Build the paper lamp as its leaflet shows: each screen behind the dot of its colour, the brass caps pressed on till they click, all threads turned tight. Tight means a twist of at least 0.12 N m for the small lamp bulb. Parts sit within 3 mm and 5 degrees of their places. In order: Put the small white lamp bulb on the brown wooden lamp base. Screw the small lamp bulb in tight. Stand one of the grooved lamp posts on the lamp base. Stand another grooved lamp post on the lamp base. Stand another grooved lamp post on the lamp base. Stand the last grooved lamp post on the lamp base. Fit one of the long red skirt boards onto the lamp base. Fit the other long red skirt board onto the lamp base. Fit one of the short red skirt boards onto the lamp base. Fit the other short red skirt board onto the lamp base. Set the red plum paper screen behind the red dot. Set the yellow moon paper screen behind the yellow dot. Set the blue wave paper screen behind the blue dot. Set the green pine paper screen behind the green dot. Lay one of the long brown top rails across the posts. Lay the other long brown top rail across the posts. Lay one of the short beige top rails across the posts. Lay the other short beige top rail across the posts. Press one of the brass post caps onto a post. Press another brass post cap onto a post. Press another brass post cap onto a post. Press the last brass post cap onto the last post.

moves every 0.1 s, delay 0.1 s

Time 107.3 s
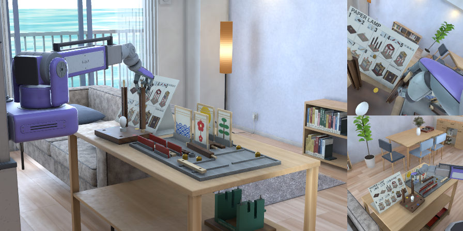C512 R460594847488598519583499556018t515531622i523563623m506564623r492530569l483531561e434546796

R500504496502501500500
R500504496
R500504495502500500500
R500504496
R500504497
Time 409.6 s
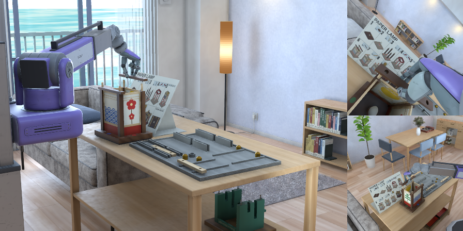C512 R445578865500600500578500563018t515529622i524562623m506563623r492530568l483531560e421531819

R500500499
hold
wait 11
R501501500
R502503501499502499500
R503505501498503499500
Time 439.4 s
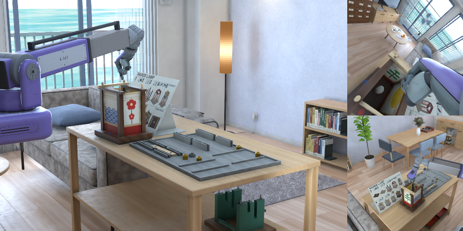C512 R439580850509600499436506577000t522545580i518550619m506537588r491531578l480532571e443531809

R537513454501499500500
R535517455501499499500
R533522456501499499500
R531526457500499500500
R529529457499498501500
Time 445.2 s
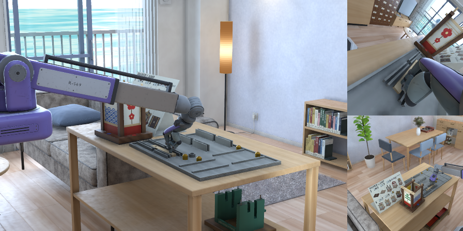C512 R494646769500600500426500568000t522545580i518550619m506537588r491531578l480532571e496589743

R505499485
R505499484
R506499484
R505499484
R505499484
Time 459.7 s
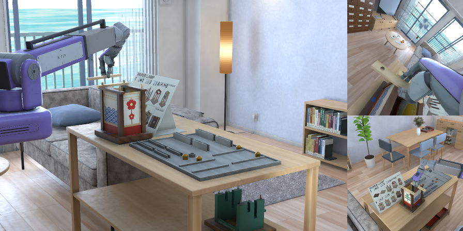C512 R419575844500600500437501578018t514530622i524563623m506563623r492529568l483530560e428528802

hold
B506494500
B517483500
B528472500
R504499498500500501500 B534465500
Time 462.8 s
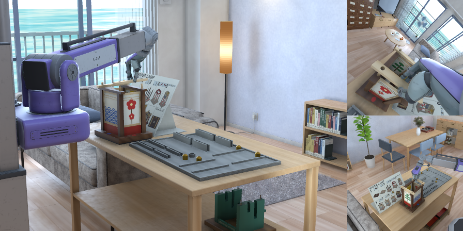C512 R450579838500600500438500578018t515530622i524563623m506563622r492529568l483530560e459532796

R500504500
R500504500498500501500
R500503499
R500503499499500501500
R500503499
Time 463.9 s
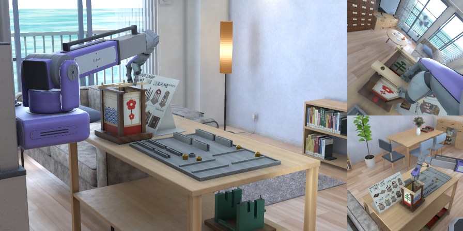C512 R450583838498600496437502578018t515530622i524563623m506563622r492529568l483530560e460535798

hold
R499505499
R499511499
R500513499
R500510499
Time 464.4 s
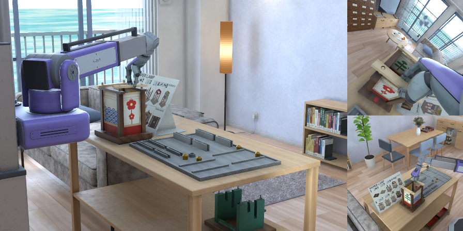C512 R449586838498600496437502578019t515530622i524564623m506564623r492529568l483530560e460537798

R500506498
hold
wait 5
Rt501503500i500498500r500500499l500500501
Rt499500500i500499500m500499500r500500499l500500499
Rt500499500i500501500m500501500r500500501l501500500
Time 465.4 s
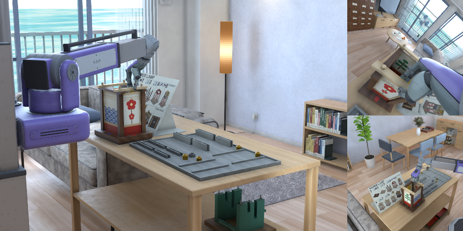C512 R449588838498600496437502578019t515530622i524564623m506564623r492529568l483530560e460539798

Rr499500500l501500500
R500499499t500499500i500502500m500502500r499500500
Rt500499500i500502500m500502500r500500499
Rt500495500i500507500m500505500r501500500l500500501
Ri500507500m500506500r500501503l500501505
Ri500504500r500500505
Rm500502500r499500505
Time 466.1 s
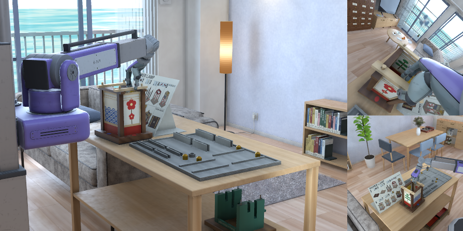C512 R449589838498600496437502578032t514525622i524572623m507571623r492530570l483531562e460539798

Rr500500504l500500505
Rr500501503l500500505
Rr500501502
Rr500501502
Rl500501502
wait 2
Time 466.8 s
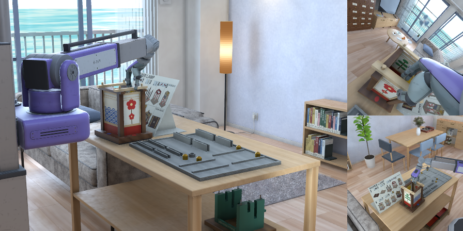C512 R449589838498600496437502578033t515524622i524572624m507572623r492531578l482531569e460539798

R503488494500501500500l500501501
R507479489500503500500l500501501
R513478480500505499500t500499500
R518486473501507499500
R523500465501509500500
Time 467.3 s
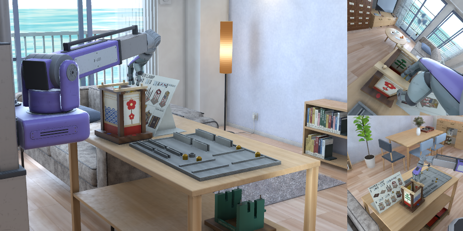C512 R453582833498600496441502580033t514523622i524572624m507572623r492531578l482532570e462535794

R526512461501511500500
R528522457500512500500
R529526457500512499500
R530528456500512499500
R530529456500511499500
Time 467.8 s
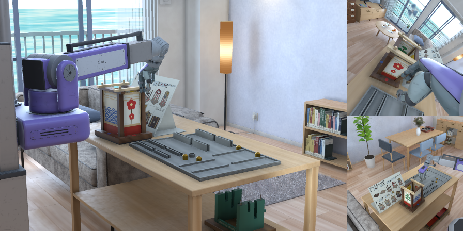C512 R467591815498600498457501590034t514523622i524572624m507572623r492531578l482532570e468540773

R530530456500511499500
R529529456500512499500
R529529456500512499500
R529529456500512499500
R530529456500512499500
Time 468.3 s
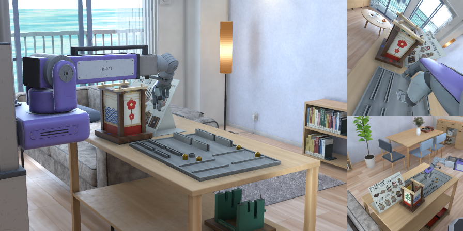C512 R481606794498600499476500597034t514523622i524572624m507572623r492531578l482532570e475553752

R530529457500512499500
R529529457500512499500
R529529457500511499500
R529529457499511499500
R528529458499511499500
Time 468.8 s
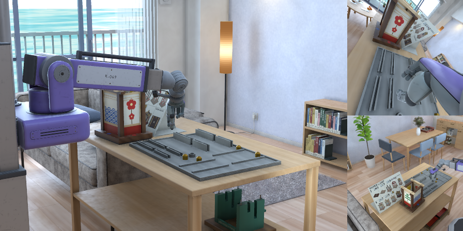C512 R496621773499600500495500600034t514523622i524572624m507572623r492531578l482532570e481565732

R525528462499511499500
R523528466500510499500
R518528474500507499500
R512526482500505499500
R506516490
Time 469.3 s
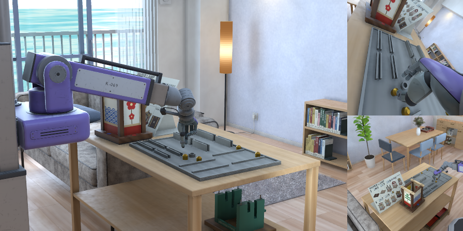C512 R507635757499600501511500599034t514523622i524572624m507572623r492531578l482532570e487577717

hold
hold
hold
hold
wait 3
R500509499
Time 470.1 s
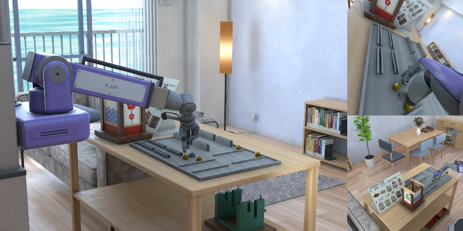C512 R508638755500600500513500599034t514523622i524572624m507572623r492531578l482532570e487580716

R500518500
R500523500
R500521500
R500512499
R500504499
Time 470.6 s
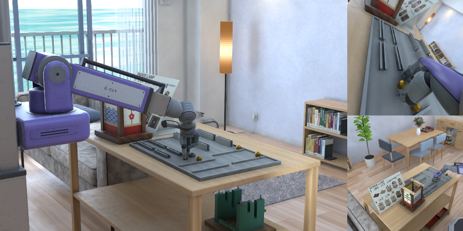C512 R508647755500600500513500599033t514523622i524572624m507571623r492531578l482532570e488587716

Rm500501500
Rt501502500i500494499m500498500
Rt501505500i500490499m500495500
Ri500492499
Rt500504500m500495500
Rt500504500i500497500m500495500
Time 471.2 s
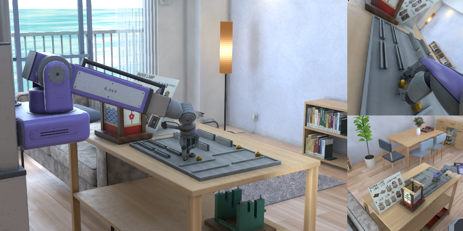C512 R508647755500600500513500599024t515526622i524563623m507567623r492531578l482532570e488588716

Rt500504500m500495500
Rt500505500m500495500
Rt500505500i500497499m500495500
Rt499500500i500495499m499500500
Rt500502499i499501500m499498499
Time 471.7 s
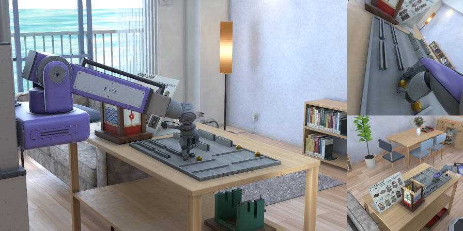C512 R508647755500600500513500599016t515530623i524561622m507561623r492531578l482532570e488588716

Rt501509497i499499500m499495498r500500498l500500499
Rt501516495i498495499m500492497r500499496l501499496
Rt501514495l502499496
Rt501513496i499493498r500499496l502500496
Rt501513496m500492497r500499496l502500496
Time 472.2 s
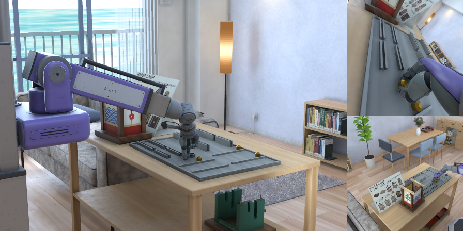C512 R508647755500600500513500599013t515532622i523560622m506560623r492530575l483531567e488588716

Rt501514496r500499496l501499496
Rr500499496l501499496
Rt501515495r500499496l500499496
R499494500r500499496
R498484502m499491496r500499496l500500498
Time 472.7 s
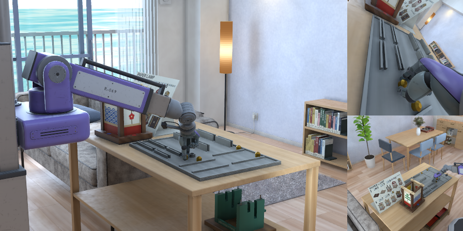C512 R508647755500600500513500599013t515532622i524560622m507560623r492529570l484530560e488588716

R496475508500499500500t501516494i498493498r500500496l500501498
R492472515
R487470523500498500500i499492498r500500497
R483469530500497500500
R480468536500497500500t501516494r500501497
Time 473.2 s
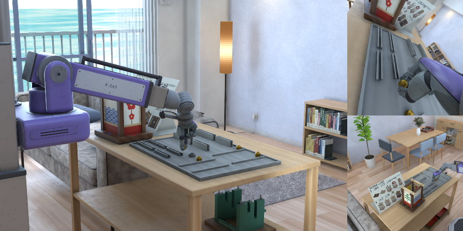C512 R506636761500600500511500599013t515532622i524560622m506560623r492528565l483531557e485579720

R478468540500497500500t501517494i498491498m500490496
R477467542501496500500
R477467543501496501500
R477466543501496501500
R477466543501497501500
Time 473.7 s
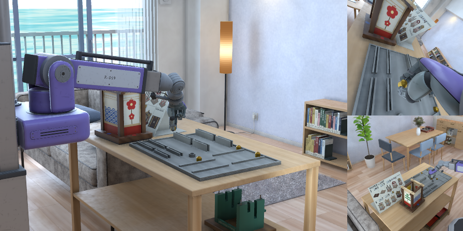C512 R495620780500600499505501600012t515532622i524559622m506560623r493529564l483531557e478566736

R477466542501497500500
R477467542501496500500
R477467542501496500500
R477467541501496500500
R477466542501496500500
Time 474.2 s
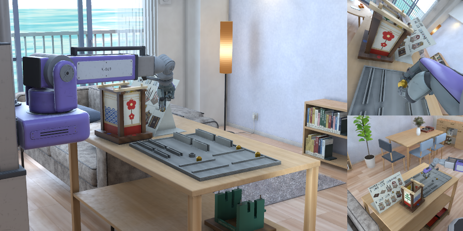C512 R483604802500600499499501600012t515532622i524559622m507560623r493529564l483531557e471553755

R478466542501497501500
R477466542500497501500
R477466541501496500500
R477467542501496500500
R477468542501496500500
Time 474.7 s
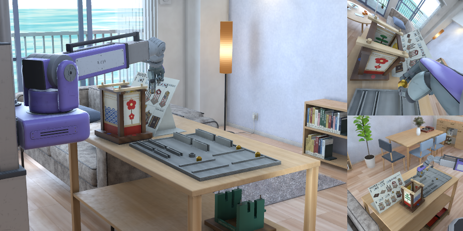C512 R472588823500600499493501600012t515532622i524559622m507560623r493529564l483531557e464539774

R478474540
R480480536501497501500
R484491530501497501500
R488502522
R492507513
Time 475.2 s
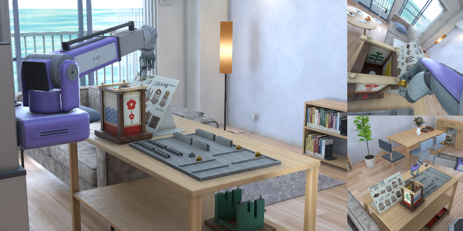C512 R462577842500600499488501599012t515532622i524559622m507560623r493529564l483531557e458530793

hold
hold
hold
hold
hold
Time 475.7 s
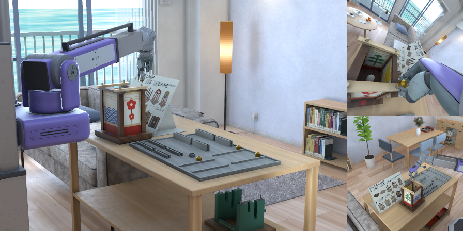C512 R460579846500600500487500599012t515532622i524559622m507560623r493529564l483531557e457532796

hold
Rt503518493r499500499
hold
hold
R500498498
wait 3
R500499499
hold
hold
R500500498500499499500
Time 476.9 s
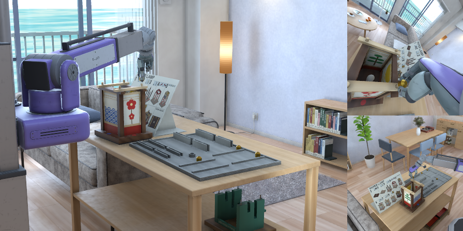C512 R460579846500600500487500599012t515532622i524559622m506560623r492529564l483531557e457532796

R500502498501499498500
R499504499502500497500
R499505499
R499505499501500498500
R500503499
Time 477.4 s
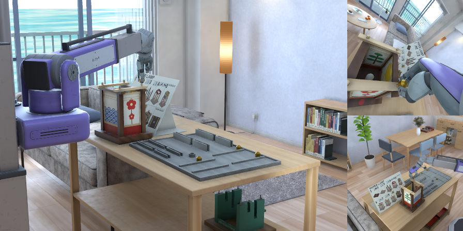C512 R460581846503600502487499599012t515532622i524559622m506560623r492529564l483531557e455534795

R500503499
R500503499
R500504498
R500504498
R500504498
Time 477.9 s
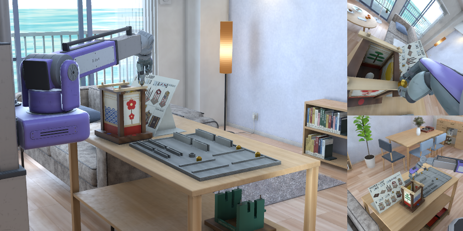C512 R460584846504600502486499599012t515532622i524559622m506560623r492529564l483531557e455535795

R500503499
R500502499
R500502499
R500502499
R500503499
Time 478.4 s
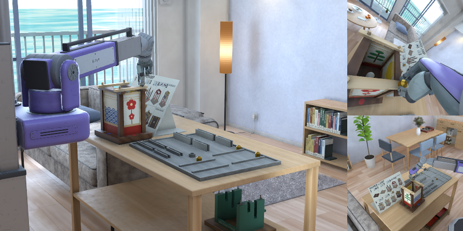C512 R460585846504600502486499599012t515532622i524559622m506559623r492529564l483531557e455537795

R500504499
R500499499
hold
hold
hold
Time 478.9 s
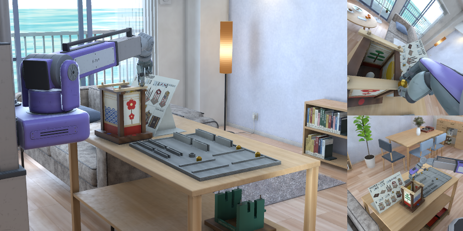C512 R460585846504600502486499599012t515532622i524559622m506559623r492529564l483531557e455537795

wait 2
R500499498t501513496i499494499m499493497r500500499
Rt500505499i500498500m500498499
Rt500499500i500501500m500501500r499500500
Rr499500500
Ri500501500m500501500r500500499
Rt500500499i500501500m500501500r500500499
Rt500497500i500503501m500503500
Rt500493500i500509501m500509500r500500503l500500504
Rt500492500i499514500m500512499r500499505
Rt500495500i500510500m500508500r499501509l500500509
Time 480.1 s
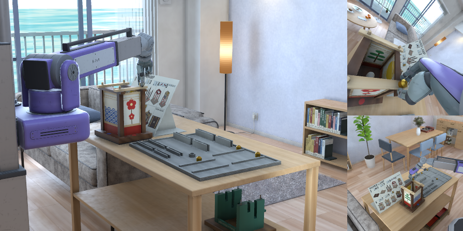C512 R460585846504600502486499599026t515525622i524566623m506567623r492529566l483531559e455537795

Rt500499500i500504500m500502500l500499507
Rt500501500i500499499l500501507
Rr500501503l500502505
Rr500501503l500502504
Ri500499500r500501502
Rr500501501
Rl500500502
